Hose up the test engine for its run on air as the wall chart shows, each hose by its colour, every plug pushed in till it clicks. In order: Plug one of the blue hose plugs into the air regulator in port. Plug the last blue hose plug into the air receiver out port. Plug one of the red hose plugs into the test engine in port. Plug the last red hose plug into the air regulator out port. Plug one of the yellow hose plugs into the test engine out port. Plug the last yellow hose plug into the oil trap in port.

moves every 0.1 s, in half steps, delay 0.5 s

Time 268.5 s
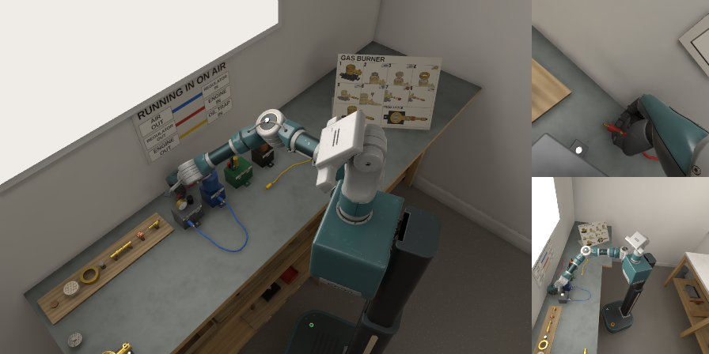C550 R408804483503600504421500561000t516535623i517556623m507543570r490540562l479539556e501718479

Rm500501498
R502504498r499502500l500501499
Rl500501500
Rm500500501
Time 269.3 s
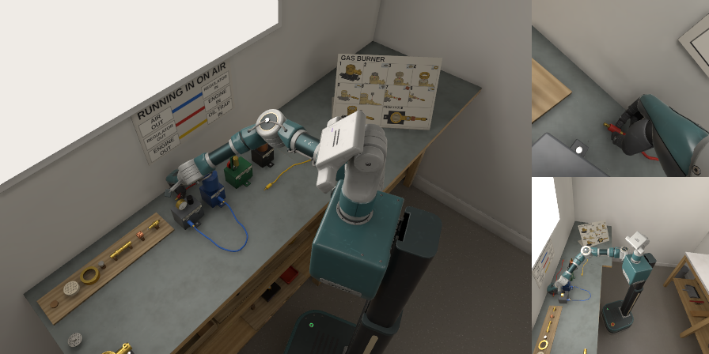C550 R408804483503600504421500561001t516534623i516557624m507545564r490542557l478541552e501718479

R493498485496498499500
R484496477492494500500
R478498468490492502500
R478498468490492502500
R478498466490492502500
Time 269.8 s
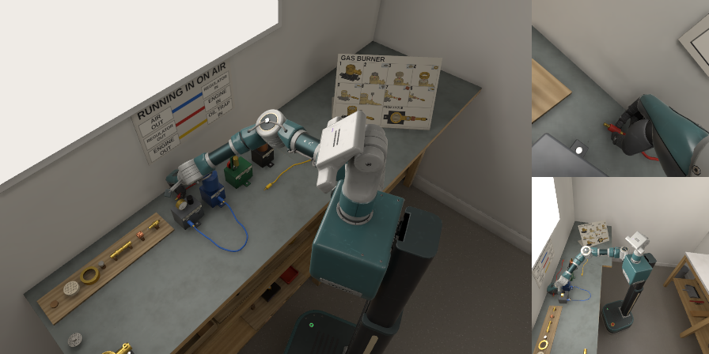C550 R408804483503600504421500561001t515534623i516557624m507544565r490542559l478541553e500718479

R478498466490492500500
R478500466490492500500t501503500
R479500470490494502500
R482502475492494502500
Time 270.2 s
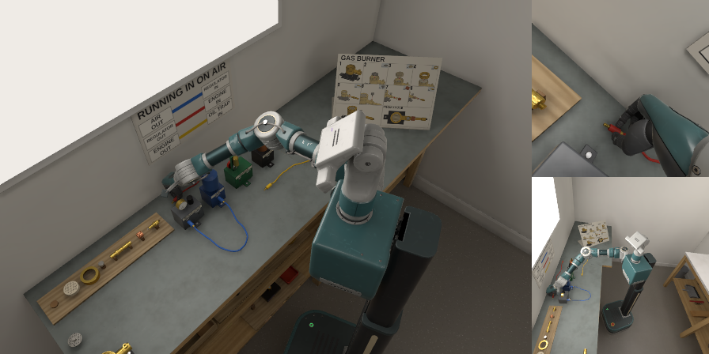C550 R404804477503600497418504557001t515534623i516557624m507544565r490542559l478541553e498719477

R490504484494496501500i500496499
R497504488
Rt501504499
hold
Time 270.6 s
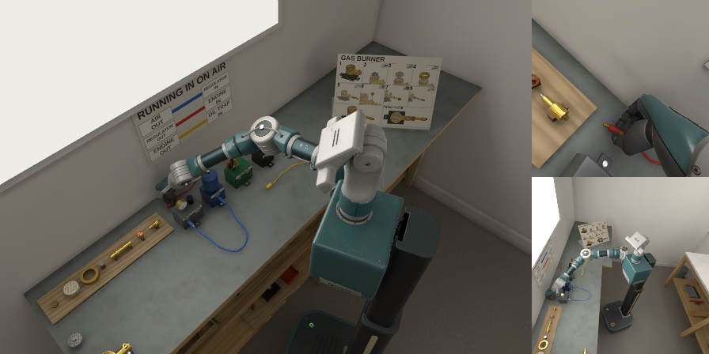C550 R399804471503600491415507552001t515534624i516557624m507544565r490542559l478541553e496721474

hold
Rt500502500i500498500
Rt500499500i500499500
R504502499i500501500
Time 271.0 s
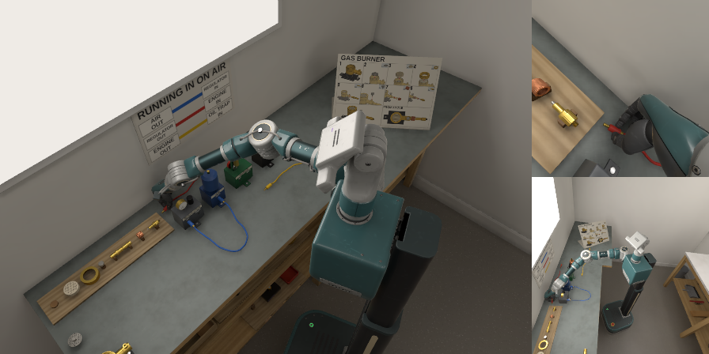C550 R397804469502599487414508550001t516534624i516557624m507544565r490542559l478541553e495722472

Rt500498500i500502500
Rt500498500i499503500
Rt500498500i499503500
hold
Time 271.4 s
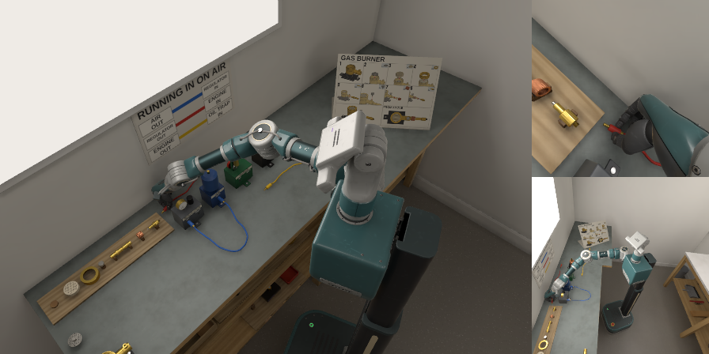C550 R397804468502599487414508550002t515534624i516557625m507544566r490542559l478541553e495722472

Ri499503500
R502500498i499503500
Ri499503500
Ri499503501
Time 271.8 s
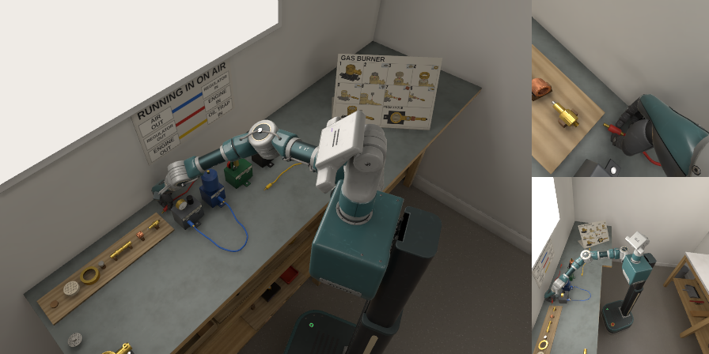C550 R397804468502599487414508550005t515531624i516558624m507545566r490542559l478541553e495722472

R502498498i499503501
R502496498i499503501
R502496498
R501490496
R501480496
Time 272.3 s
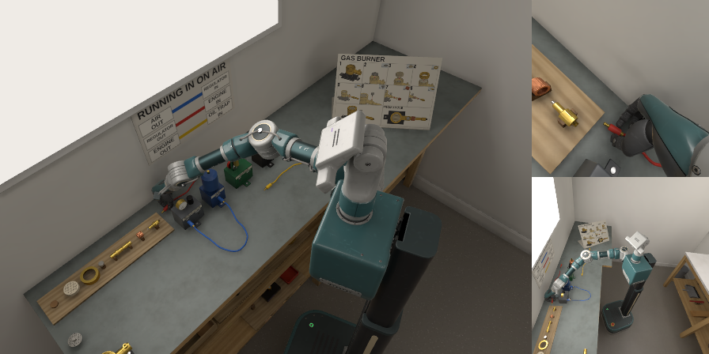C550 R397805469502599487414508550006t515530624i516560624m507545566r490542559l478541553e495722472

R503466497m500500502r500500502l500500502
R503454497i500501500m500498504r500499504
R503446493t500499500m499500503l501498503
R505446493i500501500m499500502l501498503
R506452492m500500502r500500502l500499502
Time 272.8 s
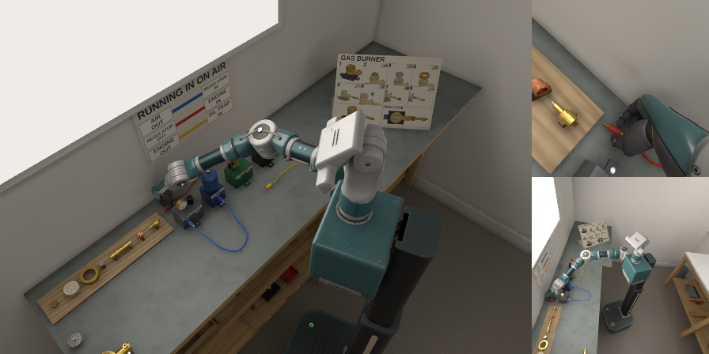C550 R397803469502599487414508550008t515530624i515562625m507545566r490542559l478541553e495721472

R506462492m500500502r500500502l500500502
R505476493m500500502r500500502
R503488495m500500502l501500502
Rm500500502r500499501
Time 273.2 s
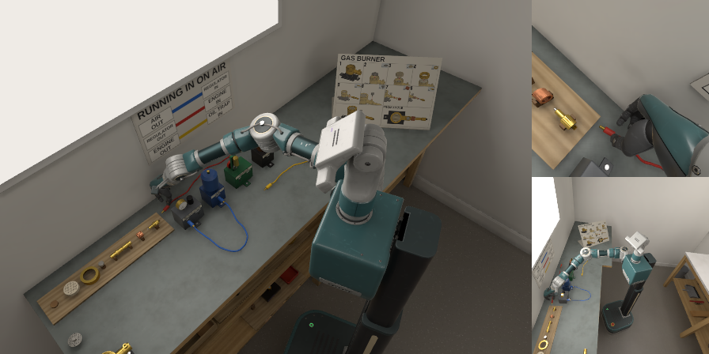C550 R397795468502599488414508550008t515530624i515563625m507543569r490541562l478541555e496717475

Rm500500502
Rm500500502r500499501
Rt500499501i500502501
Rt500490502i499512502
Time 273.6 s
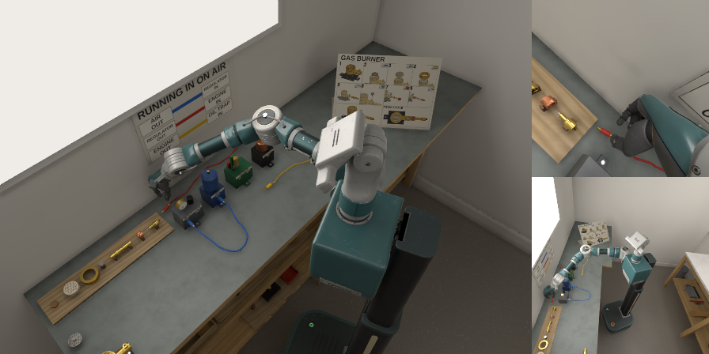C550 R398787468502599488414508550009t515530624i515564625m506543571r490541565l478539558e497712477

Rt500476502i499527502
Rt500466499i500534498
Rt500469497i501528496
hold
hold
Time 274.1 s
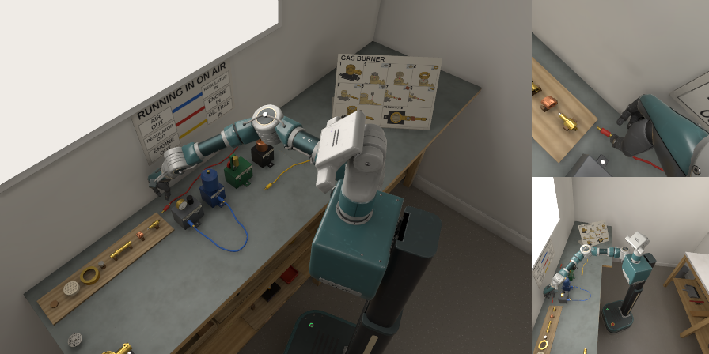C550 R398787468502599488414508550014t515527625i515568626m507543574r490540566l479539559e498712477

hold
hold
Rt500509501i500495501
Rt500511501i500489502
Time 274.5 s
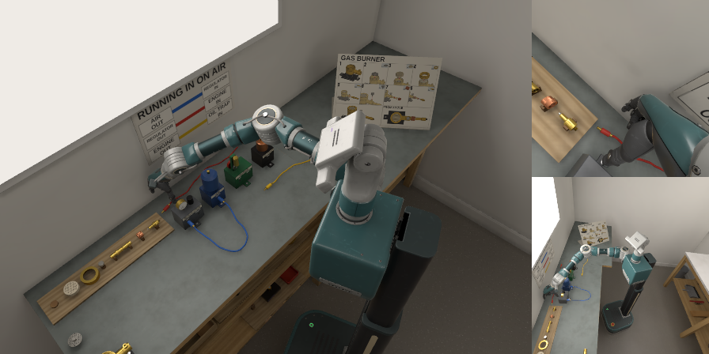C550 R398787468502599488414508550068t515490624i515605624m507543574r490540566l479539559e498712477

R500498498498500500500t500513500i500487501
R500498498496500501500t500510497i500487494
R502498500496500501500t500511490i500488489
R502498500494502501500t501512483i501488483
R502498500493502504500t501509486i501489488
R502500502493500504500t501510492i501490494
